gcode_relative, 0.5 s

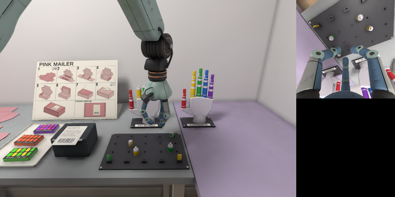R 470 -19 106, 1 0 -100, 43 90 0, 28, tips 0 -22 146, 20 11 146, -19 11 146. Base. Camera -16 -276 400, 80 48 -36, 51 -86 -3

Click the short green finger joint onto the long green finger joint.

G91 G1 X-13.4 Y-49.6 Z-39.3 A0.1 B0.2 C-4.8 S28.4
